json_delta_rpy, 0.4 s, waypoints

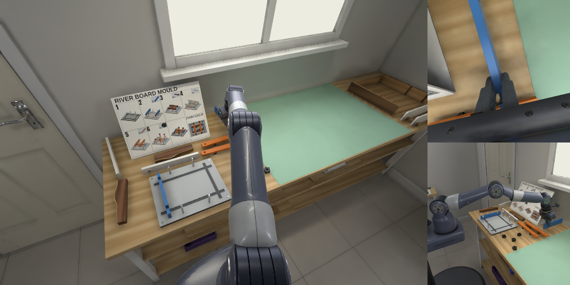R 741 -300 846, 28 -3 -96, -1 -100 3, 12. Base. Camera 16 118 1524, 64 -30 -71, -42 -91 0

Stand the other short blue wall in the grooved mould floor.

{"arm": {"position": {"x": -55.0, "y": -8.4, "z": 40.2}, "rotation": {"roll": -4.1, "pitch": 7.6, "yaw": 22.8}, "grip": 0.00}, "base": {"forward": 0.1, "left": 0.0, "turn_left": 0.0}}
